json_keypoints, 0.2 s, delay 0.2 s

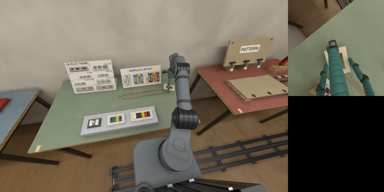R 645 -244 53, -13 -12 -99, -99 -10 14, 95. Base. Camera 16 156 762, 62 -11 -78, -17 -99 0
{"arm": {"points": [660.4, -229.7, 171.6, 702.2, -237.7, 45.4, 588.5, -249.6, 61.3]}, "base": [0.0, 0.0, 0.000]}

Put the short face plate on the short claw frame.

{"arm": {"points": [627.0, -145.6, 224.7, 667.5, -152.7, 99.1, 559.1, -169.3, 113.8]}}
